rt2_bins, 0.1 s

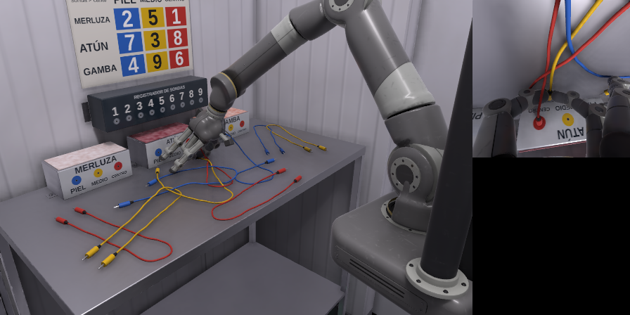R 728 159 13, 42 22 -88, -21 97 14, 4, tips 0 -17 159, 30 109 169, 0 10 161, -30 107 171. Base. Camera -266 682 475, 76 -52 -39, -58 -82 -2

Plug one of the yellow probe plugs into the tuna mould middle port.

0 125 136 128 128 127 132 255 128 129 127 128 126 129 128 128 128 128 128 128 128 128 128
